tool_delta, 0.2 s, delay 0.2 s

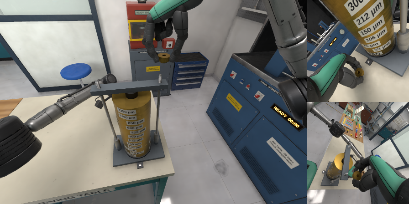R 26 128 300, 0 100 -1, -98 0 19, 22, tips 14 25 124, 23 61 125, 5 63 125, -10 43 56, -22 41 51. L -79 489 390, 2 100 0, -97 2 25, 22, tips 15 -29 124, 24 -66 126, 6 -65 125, -10 -41 57, -21 -41 52. Base. Camera 1310, 1 68 73, 100 -2 0

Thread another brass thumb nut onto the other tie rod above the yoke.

R500500499500500500485t502519495i498491497m500491496r500500500l501499501 L505513442500500490485t502480494i498510497m500507497r500498499l500500500 B500500500
